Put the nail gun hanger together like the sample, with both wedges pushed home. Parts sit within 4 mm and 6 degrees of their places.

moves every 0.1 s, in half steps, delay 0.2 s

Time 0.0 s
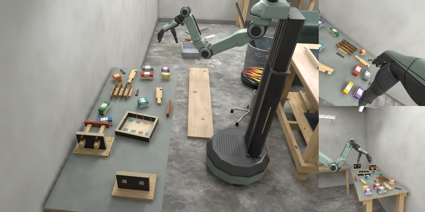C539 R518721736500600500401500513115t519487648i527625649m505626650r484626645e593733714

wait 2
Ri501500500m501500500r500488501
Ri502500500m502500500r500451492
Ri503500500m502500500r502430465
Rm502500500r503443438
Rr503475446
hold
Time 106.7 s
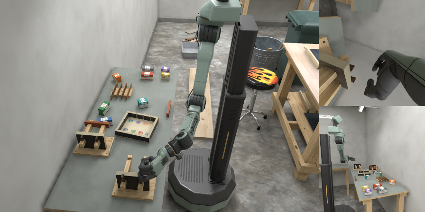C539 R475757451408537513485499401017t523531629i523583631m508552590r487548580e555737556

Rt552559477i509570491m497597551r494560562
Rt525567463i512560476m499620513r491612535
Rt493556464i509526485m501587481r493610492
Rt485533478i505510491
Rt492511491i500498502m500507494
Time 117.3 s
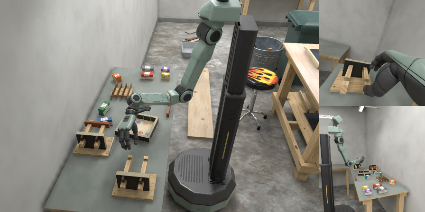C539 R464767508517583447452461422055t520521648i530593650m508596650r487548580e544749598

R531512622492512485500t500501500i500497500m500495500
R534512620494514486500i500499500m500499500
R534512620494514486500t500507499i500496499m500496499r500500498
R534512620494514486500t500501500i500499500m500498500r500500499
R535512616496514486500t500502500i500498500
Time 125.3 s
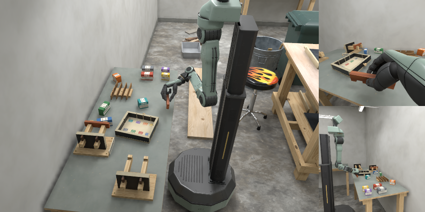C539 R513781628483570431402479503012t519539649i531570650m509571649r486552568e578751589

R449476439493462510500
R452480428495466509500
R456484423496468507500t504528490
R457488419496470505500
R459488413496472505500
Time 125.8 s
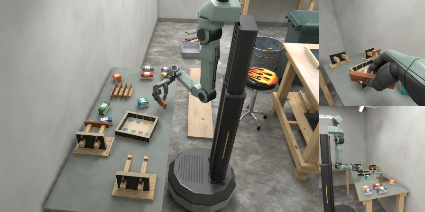C539 R501775611505565424410471469012t519539649i531570650m509571649r486552568e578753601

R462488408496474507500
R463490404498474508500
R465490405498476506500
R466488403498476506500
R464488400498476506500
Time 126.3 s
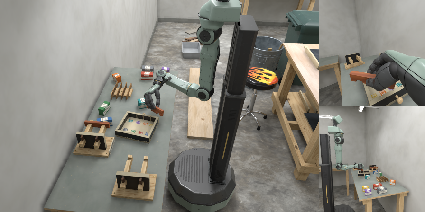C539 R491772586522565427423466446012t520539649i531570650m509571649r486552568e575753607

R464488396496476505500
R465488390496476505500
R466488386498476506500t505528489
R467486384498476506500
R467484382498476506500
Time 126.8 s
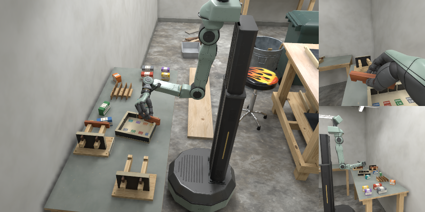C539 R482769557538565434441462429012t520539649i531570650m509571649r486552567e561753610

R468484380498478506500
R469484378498478506500
R470486379498478506500
R472486380498480506500
R475486378500480506500
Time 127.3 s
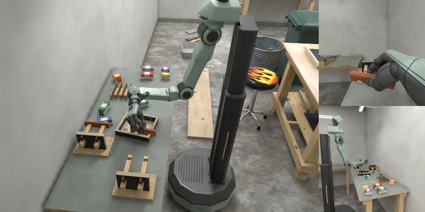C539 R475765524550566444461459417012t520539649i531570650m509571649r486552567e538747601

R476490381502480507500
R480496390502482507500
R485506408502484507500
R491518439503490505500
R494528469503496505500
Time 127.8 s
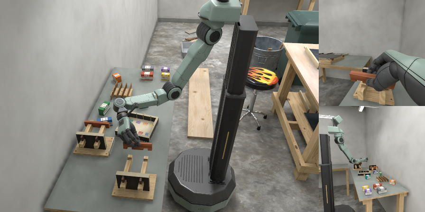C539 R470763494557569456480459411012t520539649i531570650m509571649r486552567e517733583

R496534491
R498532499
R500520500t505523492i497488496m499492497
Rt504520493i498489496m499494497
Ri498489496
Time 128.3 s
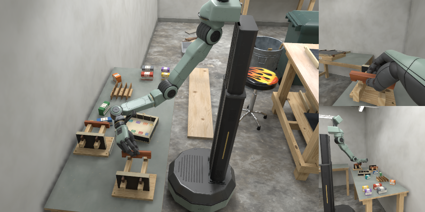C539 R469771490556571458483460410012t520539649i531570651m508571649r486552567e513729580

hold
hold
hold
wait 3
R499506502
R499510504498502501500
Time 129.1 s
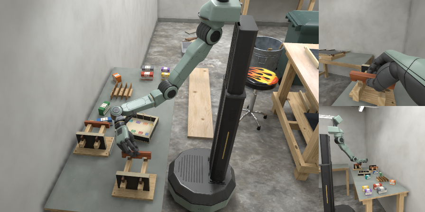C539 R469771490556571458483460410013t520539649i531570650m508571649r486552567e513730580

R497510503
R499510502
R500512500
R500512500
R500508500
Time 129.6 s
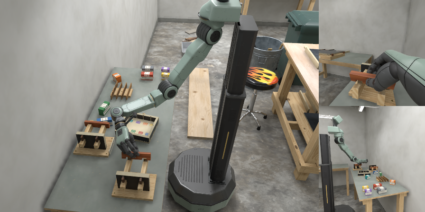C539 R469774491555571456482459411013t520539649i531570650m508571649r486552567e513730580

R499504502
R501500504502500501500
R501498504506500500500
R500500500515500498500
R500500494526500497500
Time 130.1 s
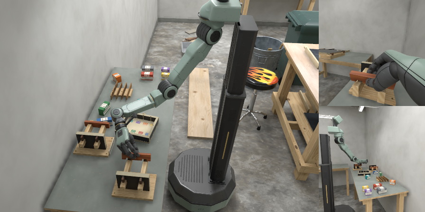C539 R469775491555572459482462409013t520539649i531570650m508571649r486552567e513730580

R499500489530500496500t505522493m499492497
R499502489528500498500t505524492i497487496m499491497
R498504491523500498500t505526491i497486495m499490496
R500506494517498499500t505527490i497485494m499489495
R499510496i497484494
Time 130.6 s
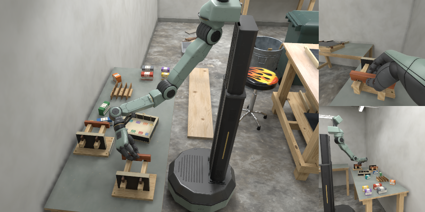C539 R469776489557578476481484403012t520540649i531571651m508572650r486552567e511726575

R501512498t505524492i497486495m500491496
R502508499t504521493i498487496m500492497
R504506499t504523492i498486495
R506506500t504526491i498484494m500490496
R508506500t504527490
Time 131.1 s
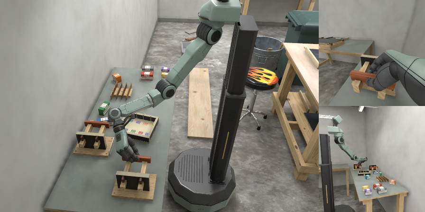C539 R469778488557579479482487402012t521540649i531571651m508571649r486552567e510724573

R511506499
R513506499m499490495
hold
R504502499501500498500t503524492i497485495m499491496
R500506500t504527490i496484494m499490495
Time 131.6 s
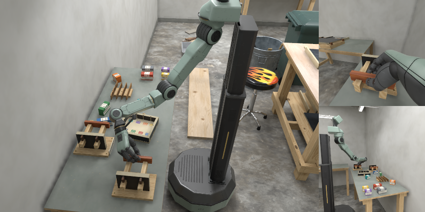C539 R470779488557579479482487403012t521540649i532571651m508571649r486552567e512726574

R498508501
R498510501
R498510501i498484494
R498506501
hold
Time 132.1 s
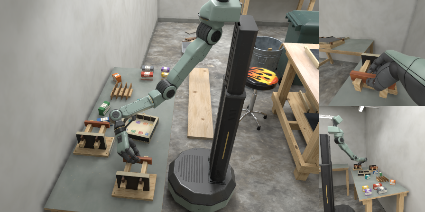C539 R470781488558579479482488402012t521540649i531571651m508571649r486552567e510724573

hold
Rt503521493i498488496m500492497
Rt501507498i499496499m500497499
Rt500499500i500501500m500501500
hold
Rm500501500
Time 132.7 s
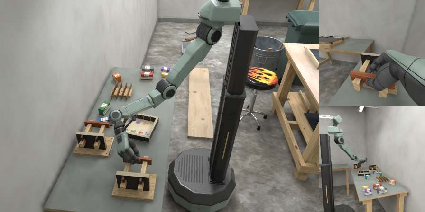C539 R470781488557579479482488402014t521538649i531572651m508572650r486552567e510724573

Rt500499500i500501500
Rt500497500i500503500m500503500
Rt499493499i500509499m500507499r500498503
Rt499491500i499510499m500510500r500498505
Rt499491500i499510499m500511500r501497510
Rr501499509
Rm500503500r501499507
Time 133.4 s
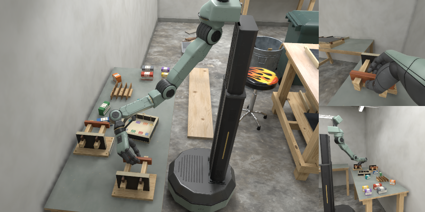C539 R470781489557579479482488402033t520530649i531582650m508582649r486550571e510724573

Rr500500508
Rr500500508
R501500498
R502486499
R502466499r499501501
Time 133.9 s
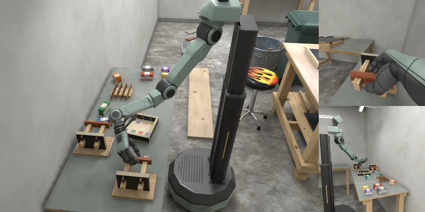C539 R469780489557579479482487403042t519526649i531586650m508587649r487547583e511725573

R501444498r500501497
R500430500r500500495
R500416500
R500410500r500500497
R500420500
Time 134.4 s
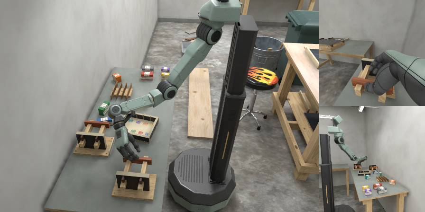C539 R470767488557579479482488402042t519526649i531586650m508587649r487549582e512726574

R500440500
R500466500
hold
hold
hold
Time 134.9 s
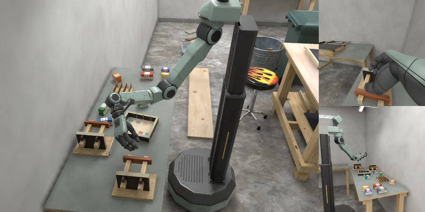C539 R470751489557579479482488402042t519526649i531586650m508587649r487549580e511725574

hold
hold
hold
hold
hold
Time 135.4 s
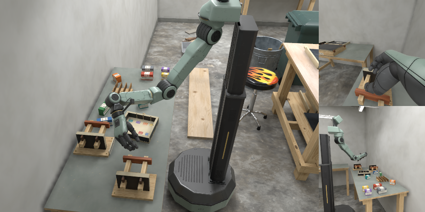C539 R470751488558579479482488402042t519526649i531586650m508587649r487549580e511725574

hold
hold
hold
hold
hold
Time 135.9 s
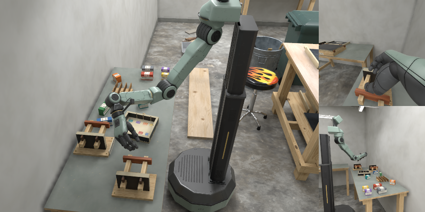C539 R470751488558579479482488402042t519526649i531586650m508587649r487549580e511725574

done
